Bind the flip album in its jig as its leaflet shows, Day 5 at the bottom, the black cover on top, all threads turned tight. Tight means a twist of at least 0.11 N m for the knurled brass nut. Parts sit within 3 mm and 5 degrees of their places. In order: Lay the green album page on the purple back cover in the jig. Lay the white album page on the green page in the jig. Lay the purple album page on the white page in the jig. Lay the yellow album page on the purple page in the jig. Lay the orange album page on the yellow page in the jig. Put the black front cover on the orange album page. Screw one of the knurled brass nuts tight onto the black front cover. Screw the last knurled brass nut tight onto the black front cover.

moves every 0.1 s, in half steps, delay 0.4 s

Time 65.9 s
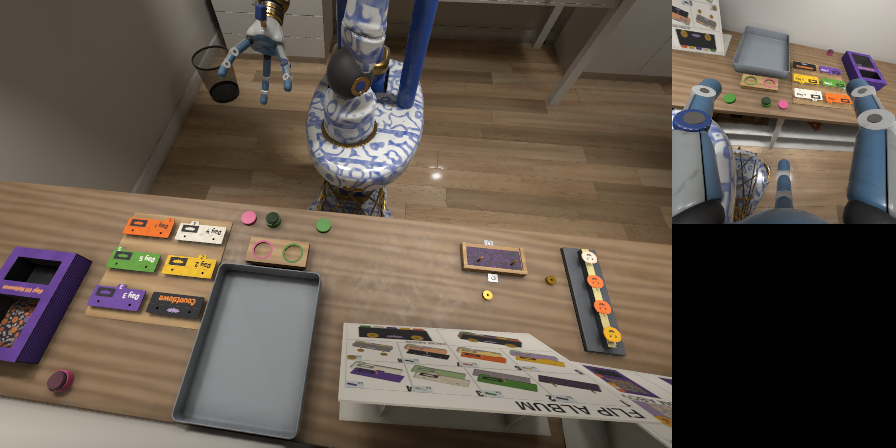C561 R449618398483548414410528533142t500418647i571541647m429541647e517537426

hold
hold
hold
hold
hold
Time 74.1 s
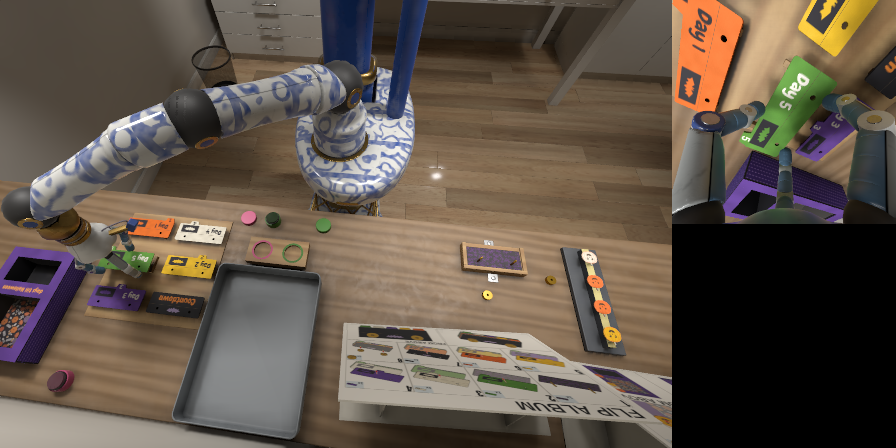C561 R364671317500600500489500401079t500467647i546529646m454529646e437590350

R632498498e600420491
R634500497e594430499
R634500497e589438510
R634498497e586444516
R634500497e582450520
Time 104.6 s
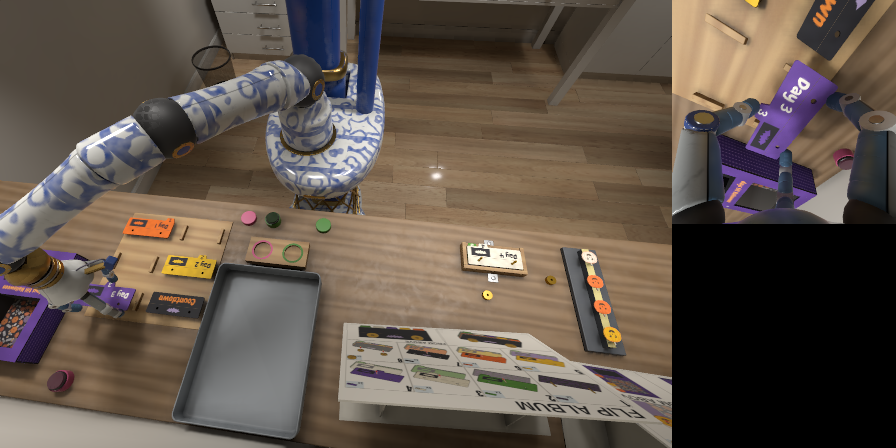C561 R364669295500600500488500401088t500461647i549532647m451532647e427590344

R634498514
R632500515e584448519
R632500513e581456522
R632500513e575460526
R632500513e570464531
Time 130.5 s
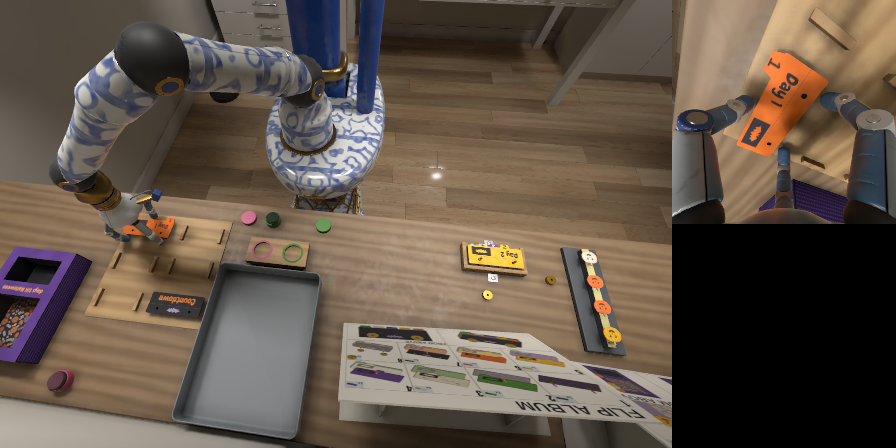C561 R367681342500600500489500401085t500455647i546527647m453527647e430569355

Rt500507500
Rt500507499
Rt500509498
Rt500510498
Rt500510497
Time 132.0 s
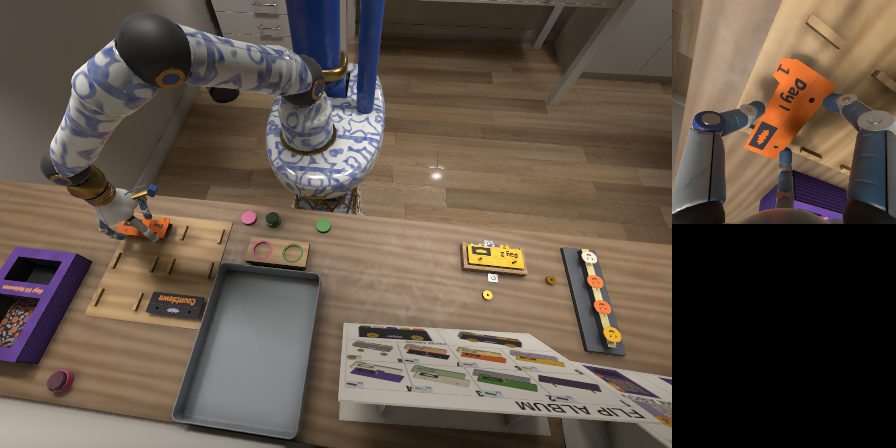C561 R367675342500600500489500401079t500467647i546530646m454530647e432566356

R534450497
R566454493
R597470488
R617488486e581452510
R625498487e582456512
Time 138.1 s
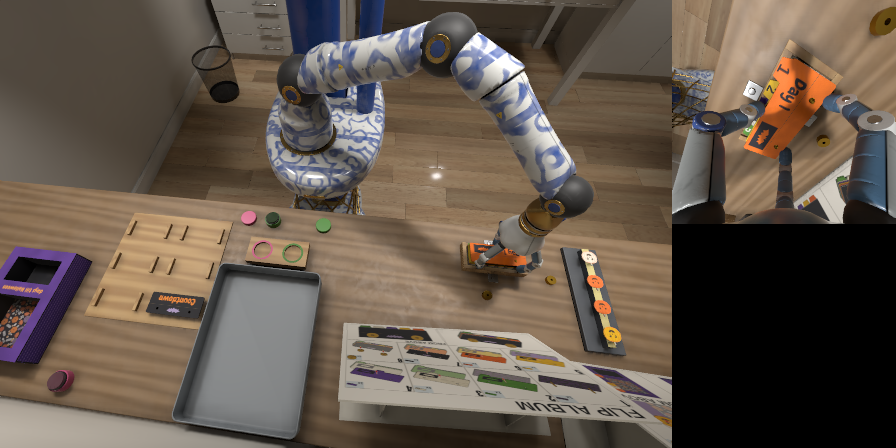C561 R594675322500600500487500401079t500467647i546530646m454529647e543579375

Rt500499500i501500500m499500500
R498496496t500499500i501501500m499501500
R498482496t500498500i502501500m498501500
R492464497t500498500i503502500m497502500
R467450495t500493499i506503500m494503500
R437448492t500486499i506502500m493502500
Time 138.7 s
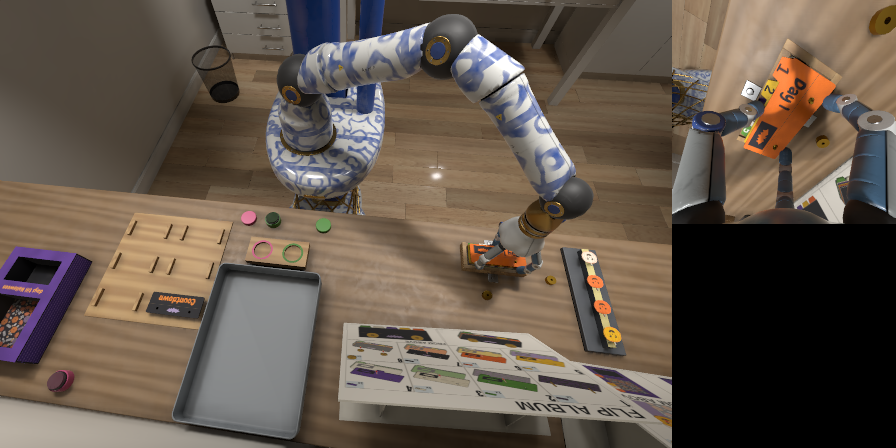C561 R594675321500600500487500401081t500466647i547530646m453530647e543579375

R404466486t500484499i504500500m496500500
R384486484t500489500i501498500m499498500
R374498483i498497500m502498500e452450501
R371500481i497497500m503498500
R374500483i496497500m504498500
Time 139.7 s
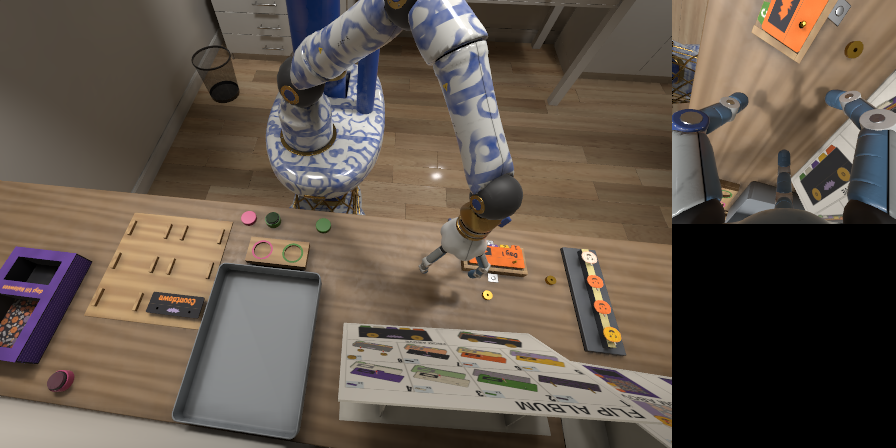C561 R553664314501600499488499401097t500447647i550529646m450529647e522556375

R374500483e456486480
R374500483e458492478
R374500483e455494476
R374500483e453498473
R374500483e453500471
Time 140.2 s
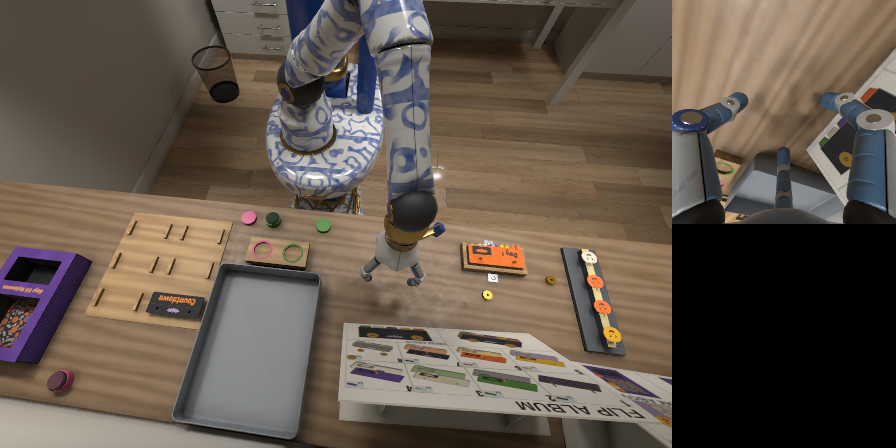C561 R520664309501600499488499401090t500447647i546527646m454526647e508550370

R374500483502498500500e453504469
R374500483
R374500483
R374500483
R374500483
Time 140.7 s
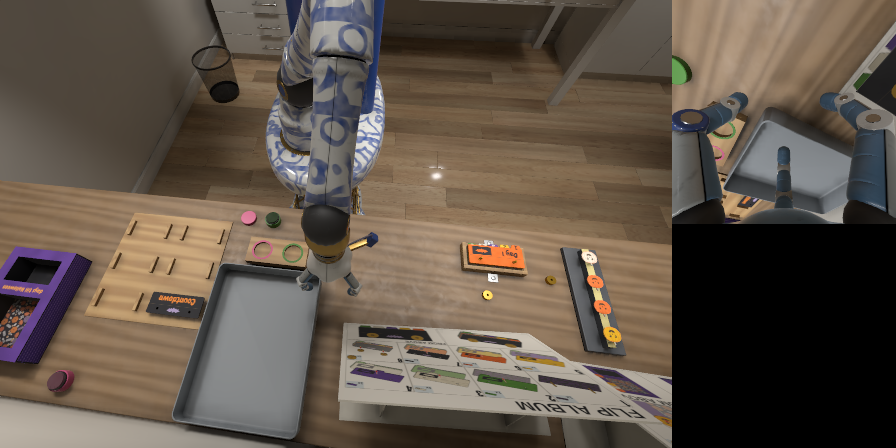C561 R487665303501600499488499401090t500447647i546527646m454526647e495549363

R376500483
R376500483
R374500483
R374500483e440536466
R374500483
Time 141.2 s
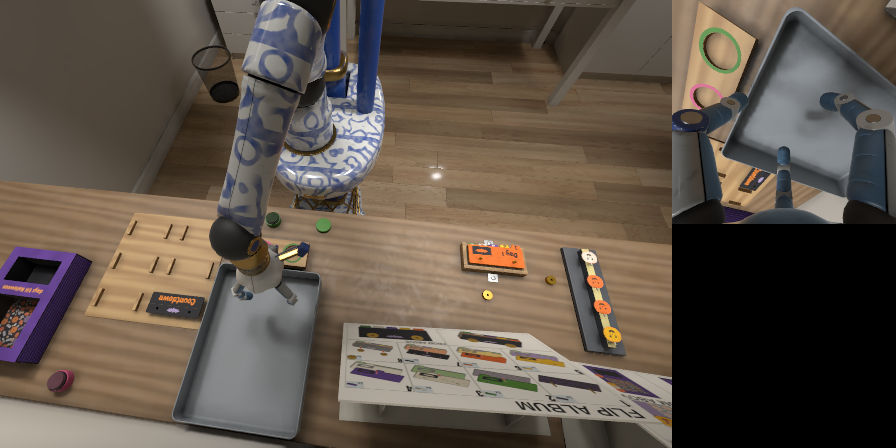C561 R454665298501600500489500401090t500447647i546527646m454526647e481553354

R376500483
R380504484
R388512485
R416530488
R449546493
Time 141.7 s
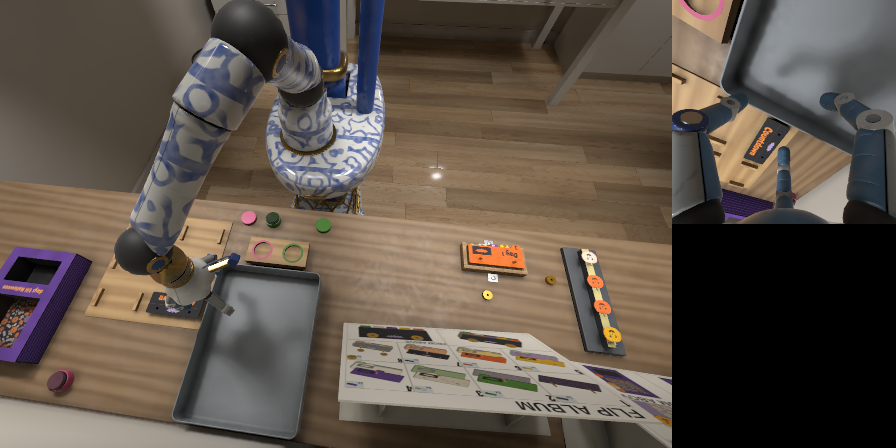C561 R424665293501600500489500401090t500447647i546527646m454526647e467560346

R479546496
R494536499
R500520500
hold
hold
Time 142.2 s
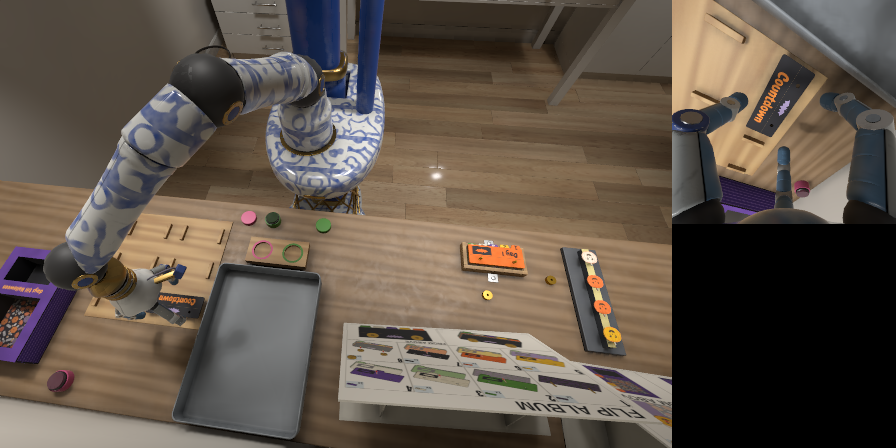C561 R399670289501600500489500401090t500447647i546527646m454526647e451573340

hold
hold
hold
hold
R502512500
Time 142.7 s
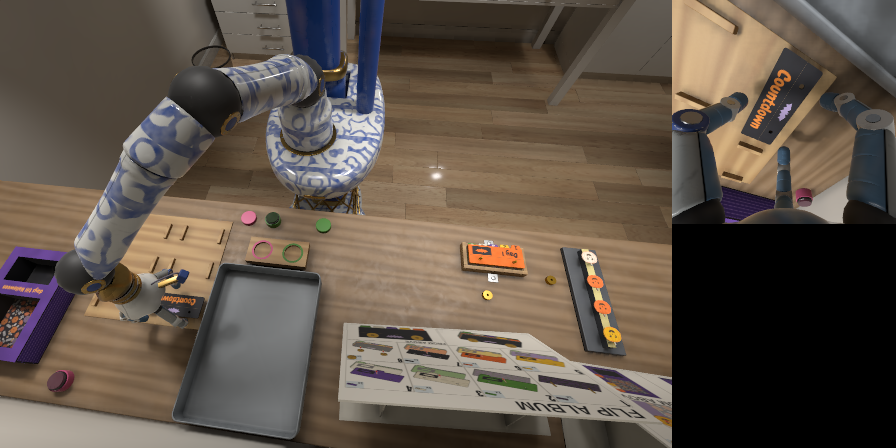C561 R398675289500600499488500401090t500447647i546527646m454526647e450575339

R504524502
R502526502
R502520502
R502512502
hold
R500500500
hold
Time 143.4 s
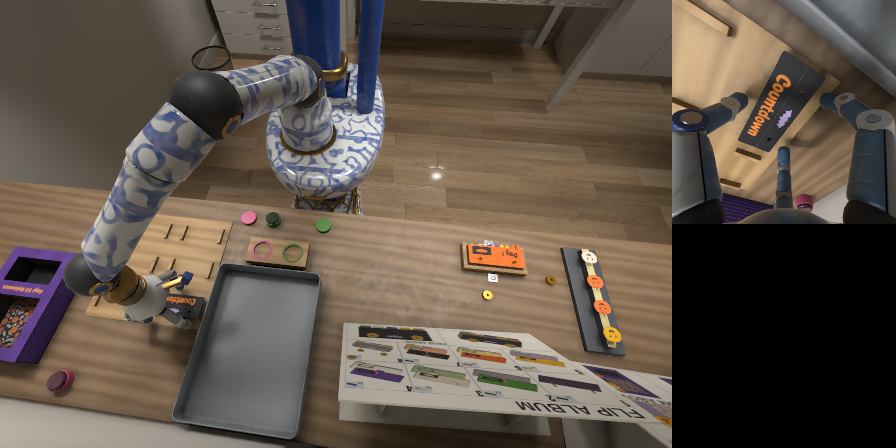C561 R399680289501600500488500401090t500447647i546527646m454526647e449577338

Rt500509500
hold
Rt500509500
Rt500507500
Rt500507500
Rt500507500
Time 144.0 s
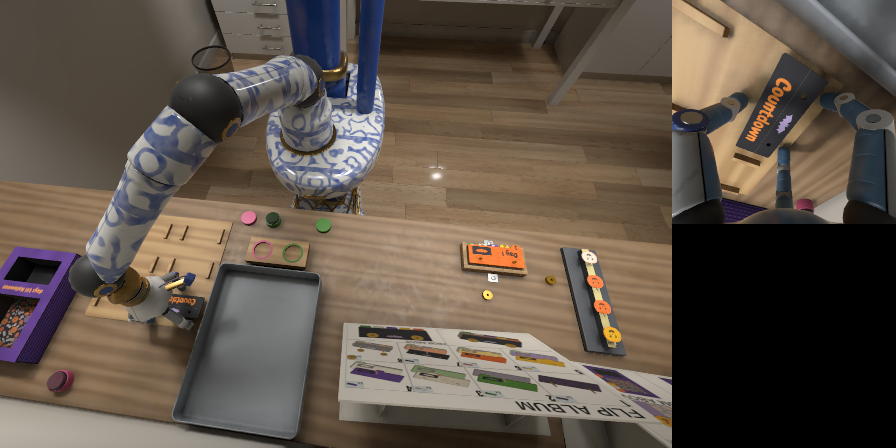C561 R399681289500600499488500401087t500451647i546527646m454526647e449577338

Rt500506500
Rt500506500
Rt500507499
Rt500508499
Rt500509498
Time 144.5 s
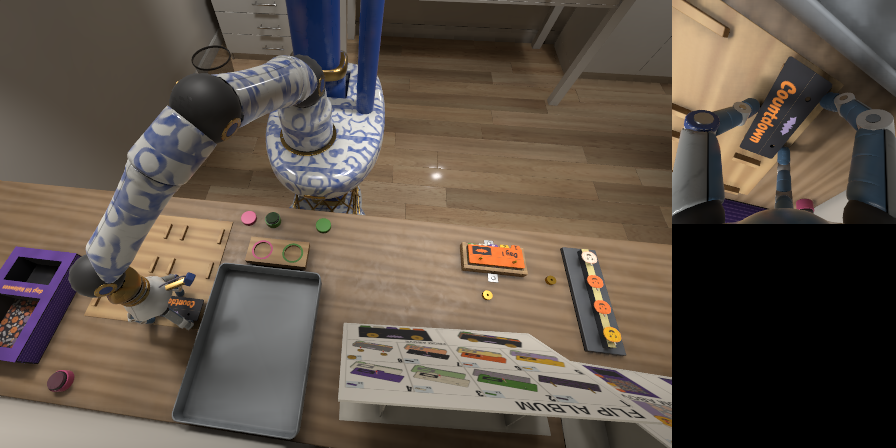C561 R399681289500600499488500401080t500462647i546527646m454527647e449577338

Rt500509498
Rt500510497
R500498500t500506498
R500490500
R500480500
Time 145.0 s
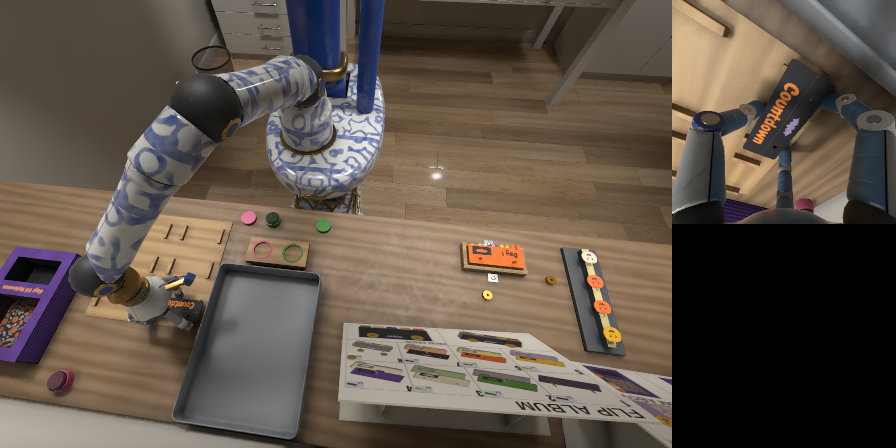C561 R399681289500600499488500401078t500467647i546529646m454529647e449577338

R500474500
R500474500e510492501
R500482500e508496499
hold
hold
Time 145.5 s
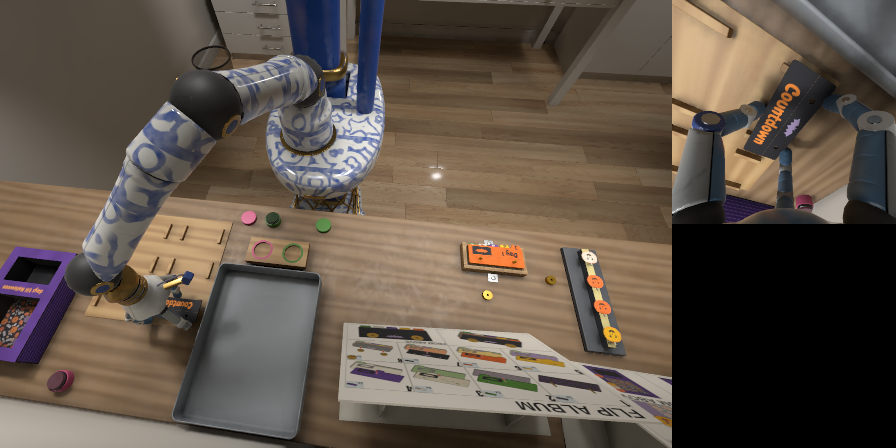C561 R399677289500600499488499401079t500467647i546530646m454530647e450575339

hold
R502480500
R508460501
R537450506
R571452511
R606468515
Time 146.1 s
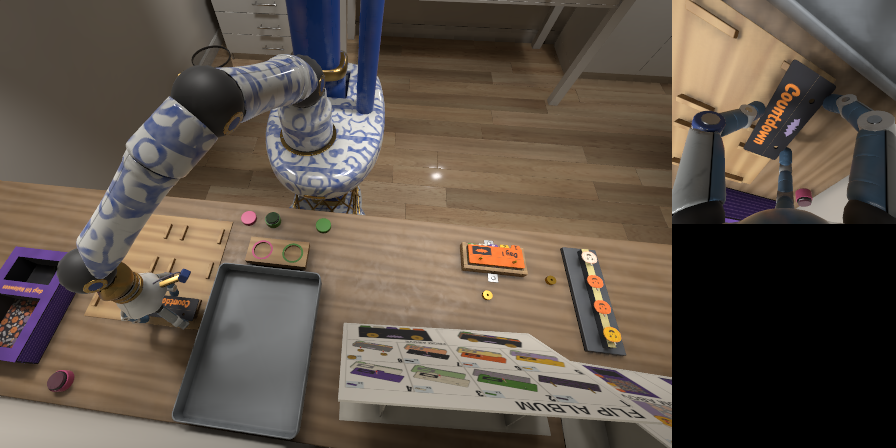C561 R399675289501600500488500401079t500467647i546530646m454530647e451574339

R625488519
R631498519
R633498519
R633498519e576466530
R633500521
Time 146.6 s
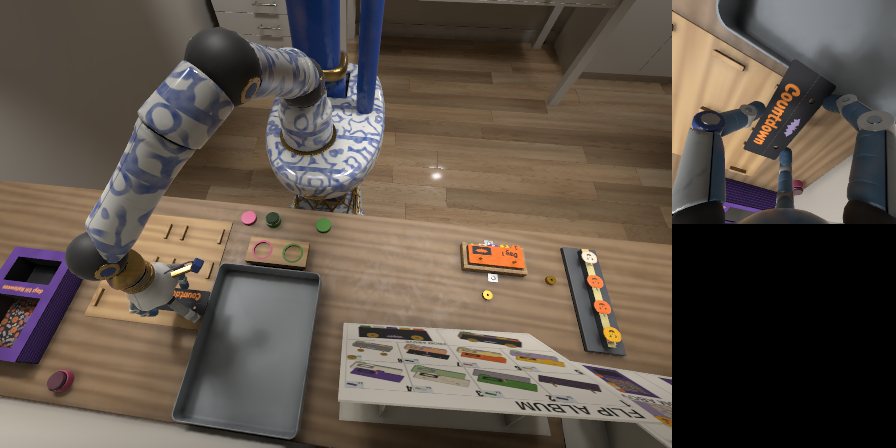C561 R416665292500600499489499401079t500467647i546530646m454530647e465561346

R635500520
R631500519
R631498519
R633498519500502500500
R633500519
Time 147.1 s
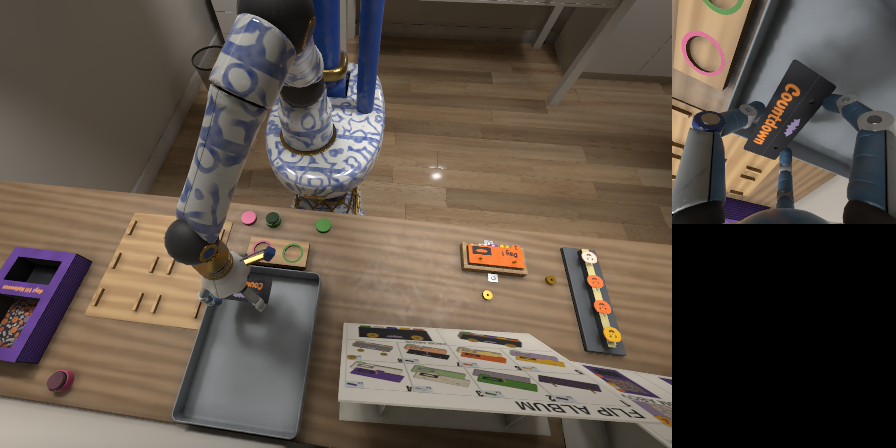C561 R451665298500600499488499401079t500467647i546530646m454530647e483552355

R633500519
R633500519e555500530
R633498519e555504528
R633498519e553506527
R631500519
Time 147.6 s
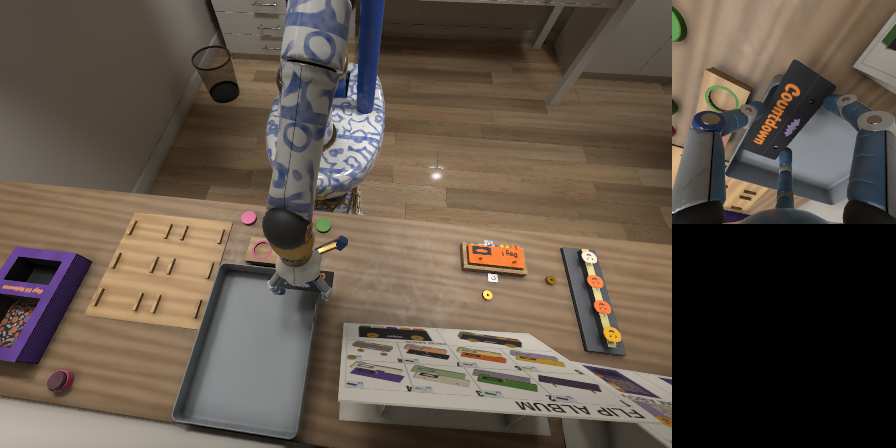C561 R485665304499600499487499401079t500467647i546530646m454530647e497548365

R633500519
R633500519
R631500521
R631498519498500498500
R633498519
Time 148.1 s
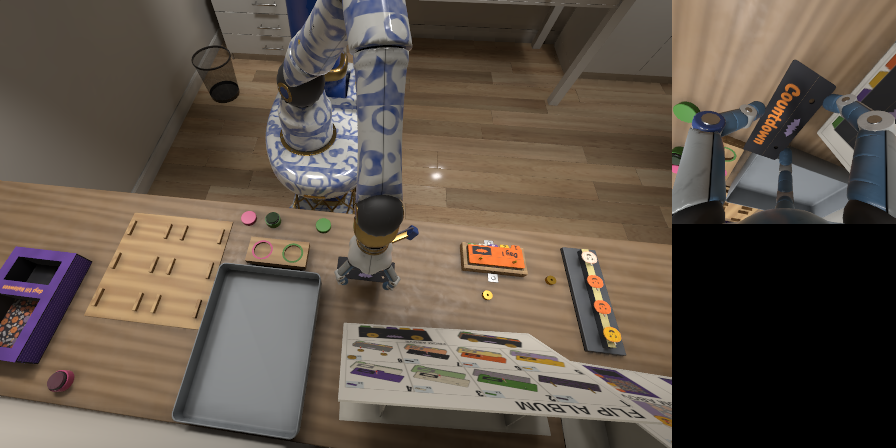C561 R520665309499600500487500401079t500467647i546530646m454530647e512550372

R633500521e558538516
R631500519e560544514
R631500519
R626500517
R620504518
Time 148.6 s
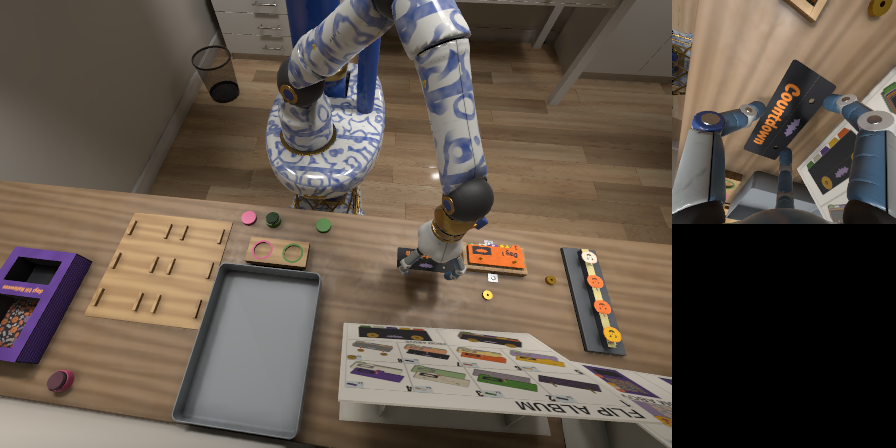C561 R554664315499600499487499401079t500467647i546530646m454530647e526558376

R600516514
R573530511
R541536504
R514532501
R500518498
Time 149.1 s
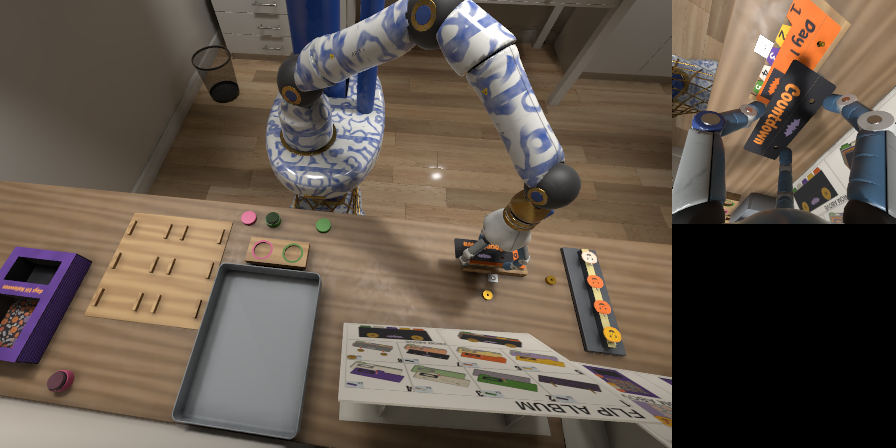C561 R587665321499600499487499401079t500467647i546530646m454530647e540572377

R498506498
hold
hold
hold
hold
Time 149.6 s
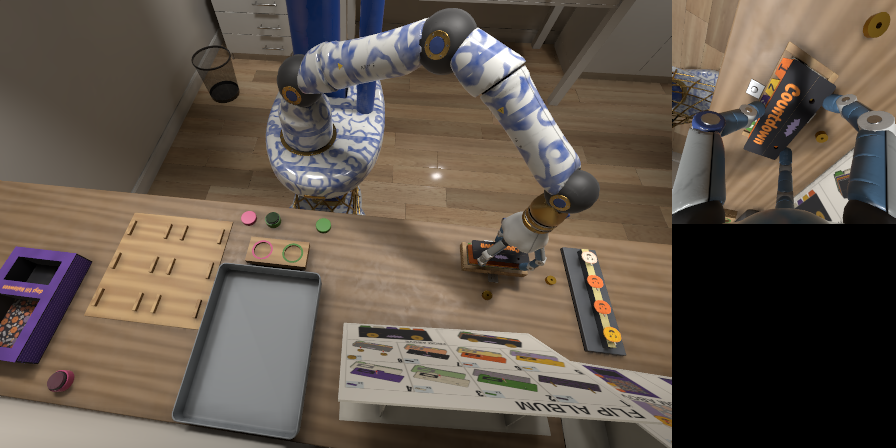C561 R595672322500600499487499401079t500467647i546530646m454530647e543578376

hold
hold
R500504500500502500500
R498506500
R498508498
R498508500
R500506500
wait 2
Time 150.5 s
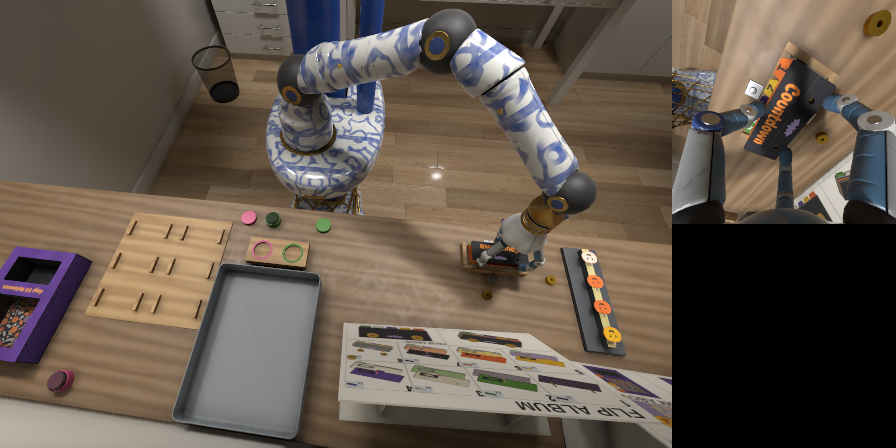C561 R594673322500600499487499401079t500467647i546530646m454530647e543578376

hold
hold
R500504500
R500508500
hold
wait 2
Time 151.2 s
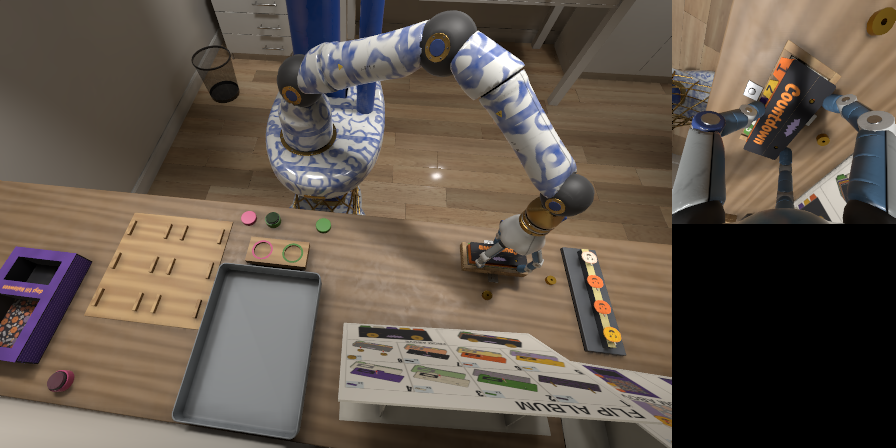C561 R594674322500600499487499401079t500467647i546530646m454530647e543579376

hold
R500500498t500504499i500497500m500498500
R500500496t500501500i500499500m500499500
R499500494t500499500i501500500m499500500
R498496496t500499500i501501500m499501500
R498490498t500499500i502501500m498501500
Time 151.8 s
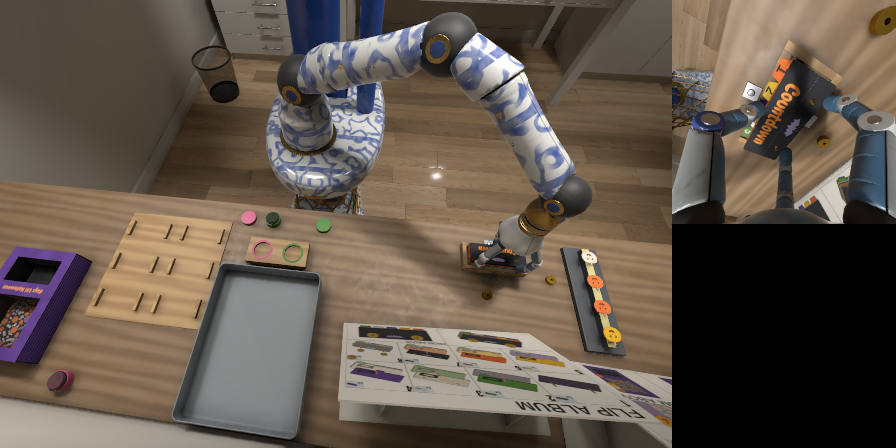C561 R595675322500600499487499401079t500467647i546530646m454530647e543579375

R500482498t500498500i503502500m497502500
R500474498t500493499i506503500m494503500
R500472500t500484499i506502500m494502500
R500480500t500483500i504500500m496500500
R500492500t500489500i500498500m499498500
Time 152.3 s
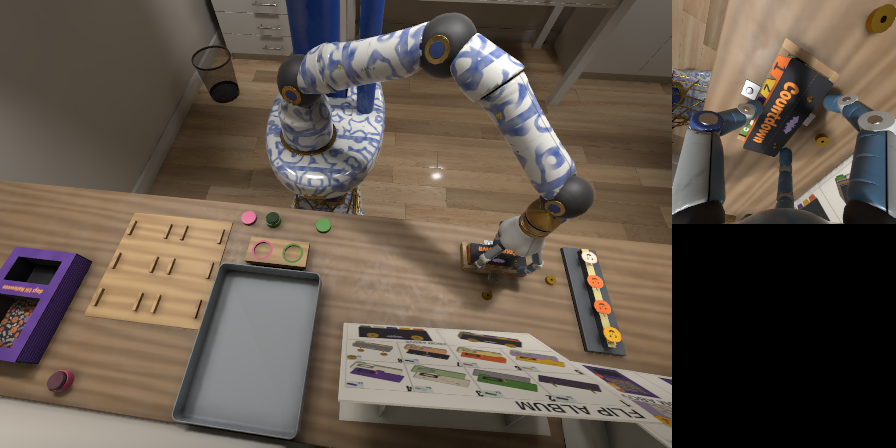C561 R594674321500600499487499401082t500465647i547530646m453530647e543579375

Rt500496500i498497500m502497500
Ri497497500m503497500
Ri496497500m504497500
Ri496497500m504497500
Ri496497500m504498500
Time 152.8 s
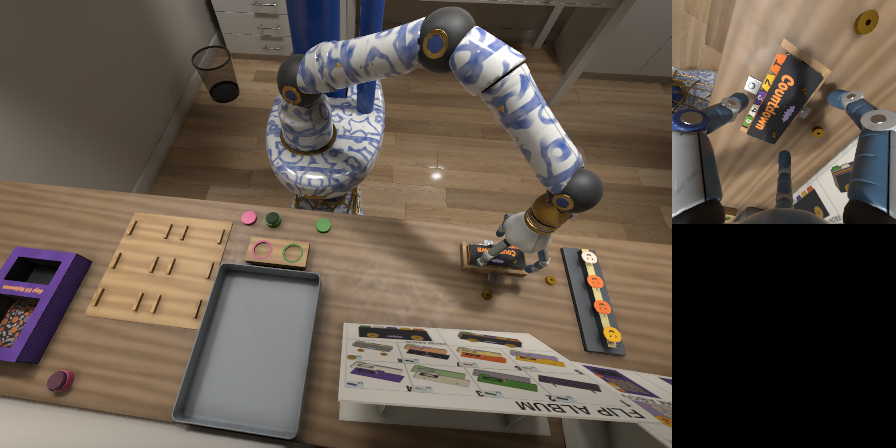C561 R594669321500600499487499401098t500447646i551530646m449530647e542577375

Rm503498500
Rt500498500
R498490496t500504500i494497500m505497500
R495480492500498500500t500510500i490494500m510494500
R492478485500492500500t500511500i489494500m510494500
R492482477500484500500t500512500i490494500m510494500
R489486469500472500500t500512500i490494500m511494500
R484490463500464500500t500512500i490494500m511494500
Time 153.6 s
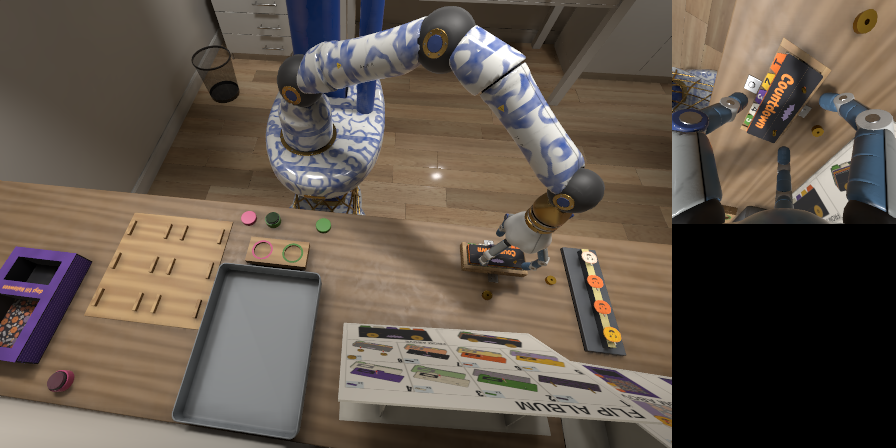C561 R594667320500600499487499401082t500450647i542524646m457525647e541576375

R484494463500454500500i493496500m507496500
R484498465500448500500t500507498i491495497m509495497
R487502467500444500500t500501500i499500500m502499500e491512475
R487504467500444502500t500502499i497498499m503498499e493516475
R487504471500444502500t500511497i487492495m514492495e491514475
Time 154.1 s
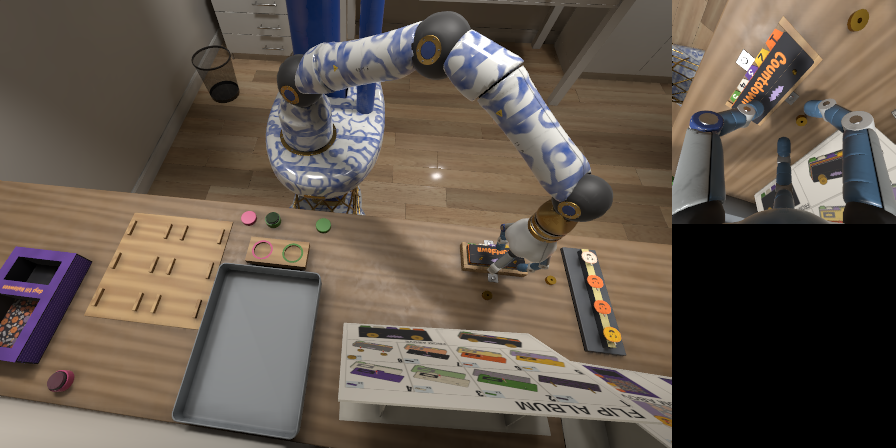C561 R591664312500600499514499401047t500468647i528516647m472516647e538577369

R487508471502446500500t500502501i499499501m501500501e489514473
R489514475502448500500t500507498i491495497m509495497
R492518477500450500500t500495502i506504503m493504503
R492524483500456500500t500497501i505503502
R495526488500464500500
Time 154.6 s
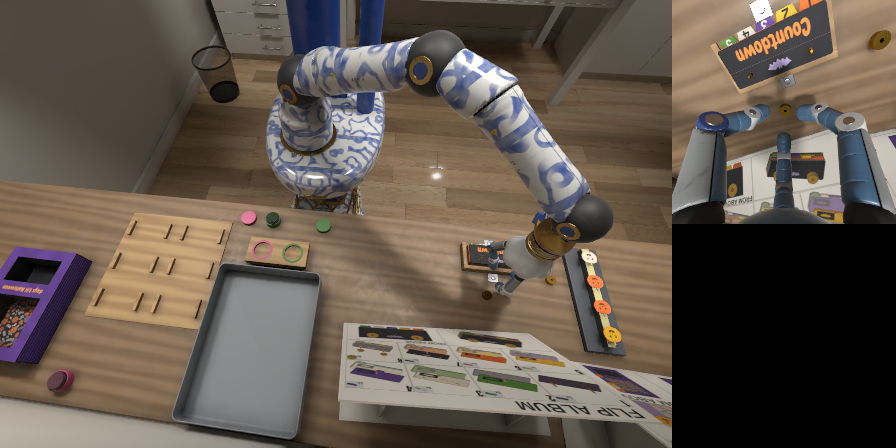C561 R588665304500600500561500420026t500477644i517510643m483510644e536580362

R497528494500472500500
R498526496500480500500
R498524498500490500500
R500520500
R500512500
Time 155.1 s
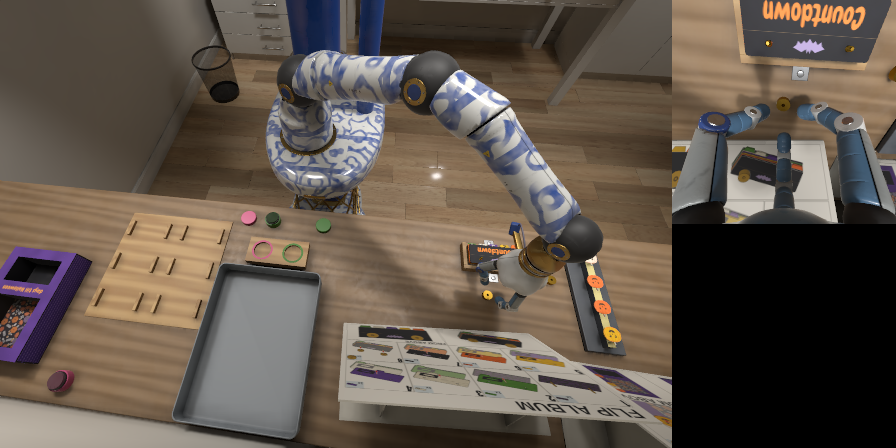C561 R586672300500600500585500448038t500473646i523513646m477514646e535585357

R500504500
hold
hold
hold
hold
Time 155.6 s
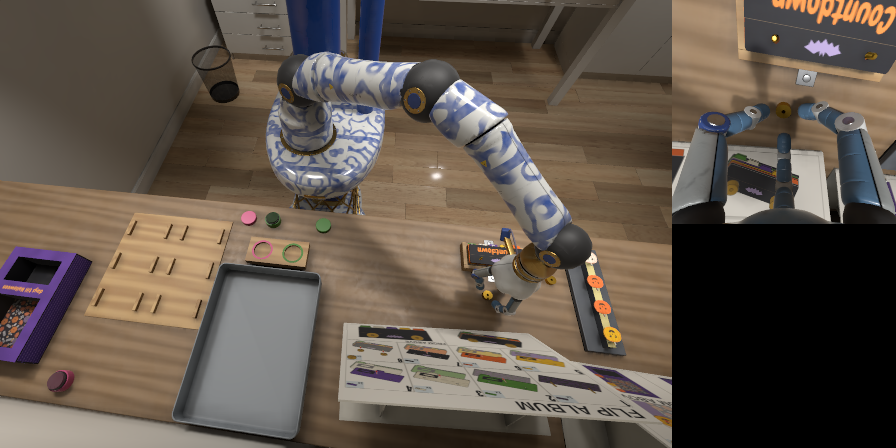C561 R586676299500600500588500452038t500473646i524513646m476514647e535587357

hold
R498514500
R498528502
R500532502
R500526500
R500516500
hold
R500500500
hold
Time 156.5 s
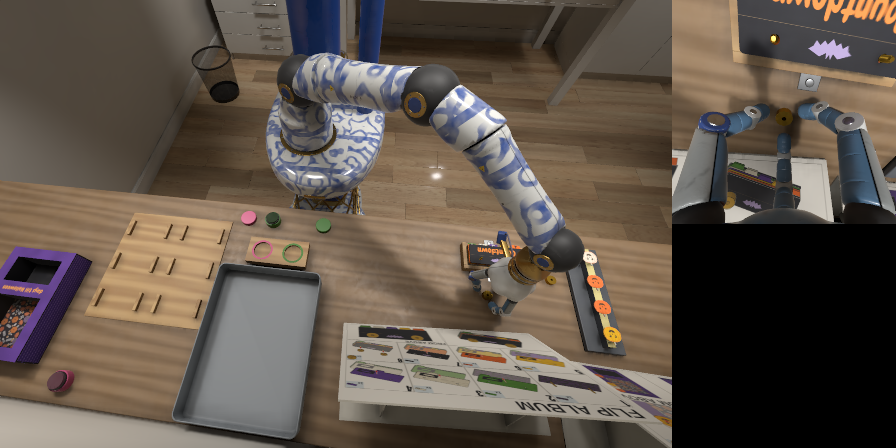C561 R586681300500600500588500452038t500473646i524513646m476514647e536589356

Rt500502500i498499500m502499500
Rt500504500i496498500m504498500
Rt500504500
Rt500504500i496498500m504498500
Rt500504500i496498500m504498500
Rt500504500i496498500m504498500
Rt500504500i496498500m504497500
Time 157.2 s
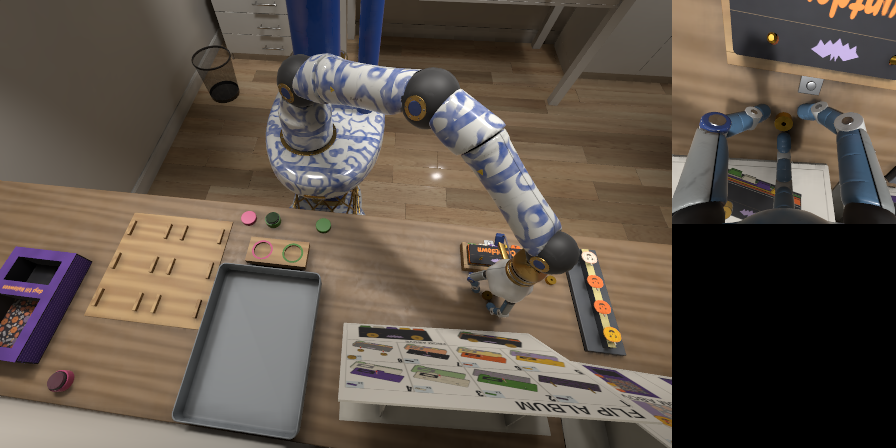C561 R586682300500600500588500452033t500476646i521512646m478513647e536589356

Rt500504500i496498500m504497500
Rt500504500i496498500m504497500
Rt500504500i496498500m504497500
R500500500t500501499i499499499m502499499
Rt500504497i494496496m507496496
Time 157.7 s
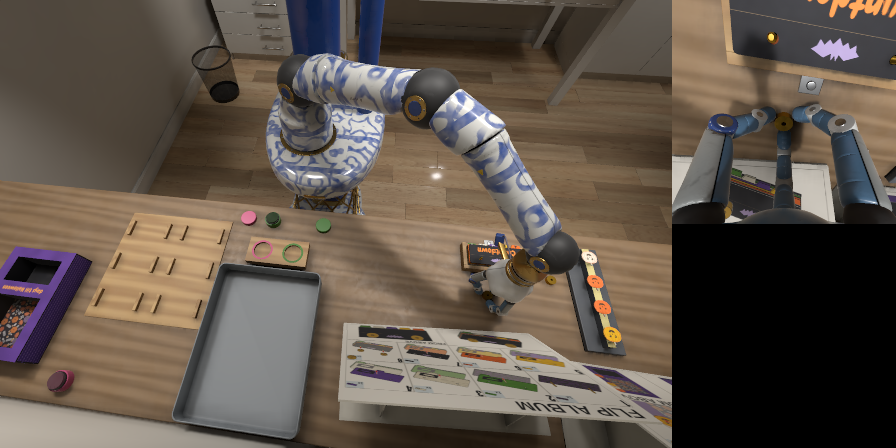C561 R586682300500600500588500452021t500482646i516509646m483510647e536589356

Rt500508496i489494494m512493493
Rt500511495i487493493m514492492
hold
hold
Rt500509496
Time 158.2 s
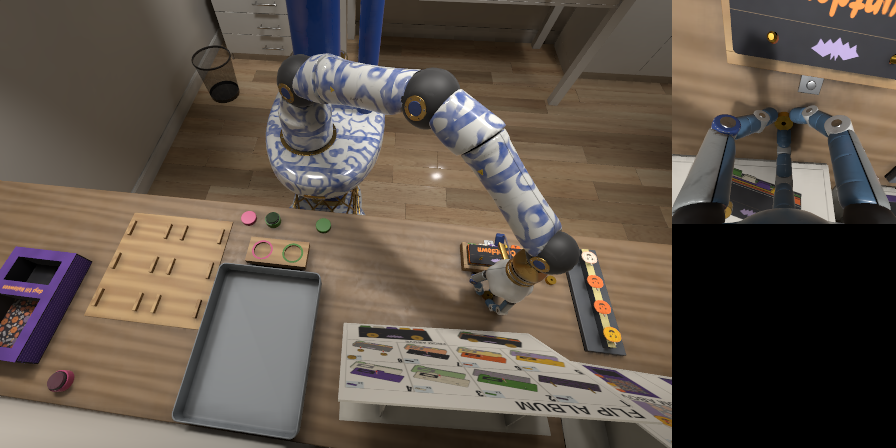C561 R586682299500600500588500452017t500483646i514508646m485508646e536590356

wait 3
R500480500
R500462500500496500500
R498454502500474500500
R498458500500450500500
R500462500500430500500
